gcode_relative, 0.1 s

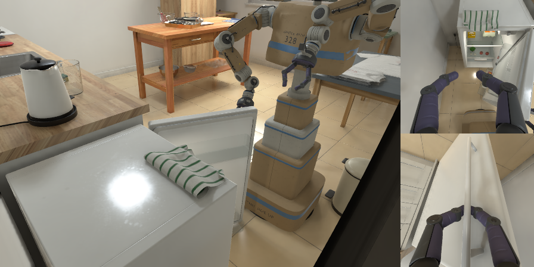R 388 -137 731, 63 20 -75, -30 95 0, 0, tips 0 -6 142, 0 1 145. L 499 150 1052, 70 0 -71, -1 -100 0, 34, tips 0 26 146, 0 -25 147. Base. Camera 1474 554 1409, -64 -58 -51, -68 74 2

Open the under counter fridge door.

T1 G91 G1 X-6.3 Y-22.0 Z0.4 A-0.1 B0.2 C2.1 S0.0
T2 G91 G1 X0.1 Y-0.4 Z0.0 A0.0 B0.0 C0.0 S34.2
